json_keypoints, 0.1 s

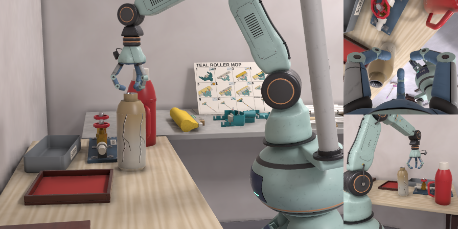R 434 -152 1022, 0 0 -100, -99 -17 0, 45, tips 0 -31 133, 26 15 133, -26 15 133. Base. Camera 373 1413 1227, -5 -98 -18, -100 5 0
{"arm": {"points": [433.8, -152.0, 1141.8, 465.6, -146.8, 1021.8, 401.7, -157.8, 1021.9], "thumb": [0.0, -30.8, 132.7], "index": [26.1, 14.9, 132.8], "middle": [-26.1, 15.5, 132.7]}, "base": [0.0, 0.0, 0.000]}

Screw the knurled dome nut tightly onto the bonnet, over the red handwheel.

{"done": true}
